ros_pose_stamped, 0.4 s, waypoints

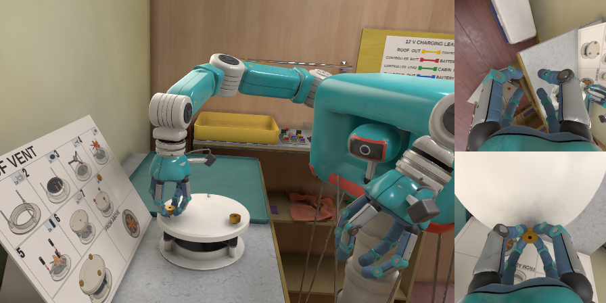R 573 -106 109, 0 -1 -100, 78 63 -1, 17, tips 0 -16 123, 15 0 123, 0 15 123, -15 0 122. L 439 274 193, 41 -20 -89, 91 3 42, 37, tips 0 25 123, 25 0 123, 0 -25 123, -25 0 123. Base. Camera 799 553 454, -46 -84 -29, -89 46 6
right_pose: {position: {x: 0.5729, y: -0.1059, z: 0.1094}, orientation: {x: 0.432, y: 0.902, z: -0.005, w: 0.001}}
right_gripper: {position: 0.0173}
right_thumb: {thumb_x: 0.0000, thumb_y: -0.0161, thumb_z: 0.1226}
right_index: {index_x: 0.0154, index_y: 0.0000, index_z: 0.1227}
right_middle: {middle_x: 0.0000, middle_y: 0.0146, middle_z: 0.1232}
right_ring: {ring_x: -0.0154, ring_y: 0.0000, ring_z: 0.1222}
left_pose: {position: {x: 0.4389, y: 0.2744, z: 0.1928}, orientation: {x: 0.693, y: 0.681, z: 0.080, w: 0.221}}
left_gripper: {position: 0.0370}
left_thumb: {thumb_x: 0.0000, thumb_y: 0.0253, thumb_z: 0.1229}
left_index: {index_x: 0.0250, index_y: 0.0000, index_z: 0.1232}
left_middle: {middle_x: 0.0000, middle_y: -0.0250, middle_z: 0.1232}
left_ring: {ring_x: -0.0249, ring_y: 0.0000, ring_z: 0.1232}
base: {forward: 0.0000, left: 0.0000, turn_left: 0.000}

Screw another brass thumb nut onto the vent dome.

right_pose: {position: {x: 0.5746, y: -0.1068, z: 0.1074}, orientation: {x: 0.433, y: 0.901, z: -0.006, w: 0.000}}
right_gripper: {position: 0.0029}
right_thumb: {thumb_x: 0.0000, thumb_y: -0.0005, thumb_z: 0.1142}
right_index: {index_x: -0.0066, index_y: -0.0010, index_z: 0.1097}
right_middle: {middle_x: 0.0010, middle_y: -0.0075, middle_z: 0.1099}
right_ring: {ring_x: 0.0056, ring_y: -0.0010, ring_z: 0.1102}
left_pose: {position: {x: 0.4394, y: 0.2739, z: 0.1934}, orientation: {x: 0.692, y: 0.682, z: 0.079, w: 0.221}}
left_gripper: {position: 0.0372}
left_thumb: {thumb_x: 0.0000, thumb_y: 0.0253, thumb_z: 0.1234}
left_index: {index_x: 0.0255, index_y: 0.0000, index_z: 0.1236}
left_middle: {middle_x: 0.0000, middle_y: -0.0254, middle_z: 0.1233}
left_ring: {ring_x: -0.0253, ring_y: 0.0000, ring_z: 0.1233}
base: {forward: -0.0010, left: 0.0000, turn_left: 0.000}
